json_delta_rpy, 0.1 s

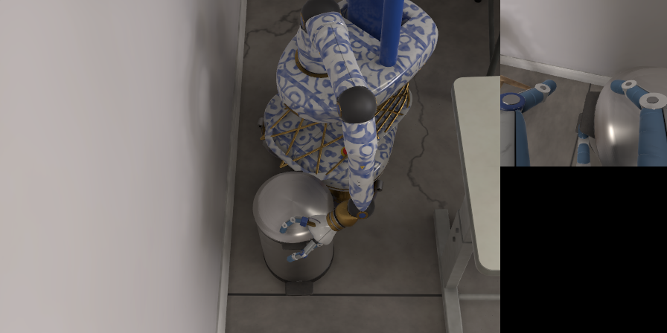R 474 284 383, 68 -41 -61, -71 -59 -39, 89, tips 0 -53 147, 45 26 147, -45 26 147. Camera 952 913 2138, -28 -45 -85, -73 67 -11

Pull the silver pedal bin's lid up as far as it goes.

{"arm": {"position": {"x": 2.3, "y": -2.3, "z": 0.8}, "grip": 0.63}}
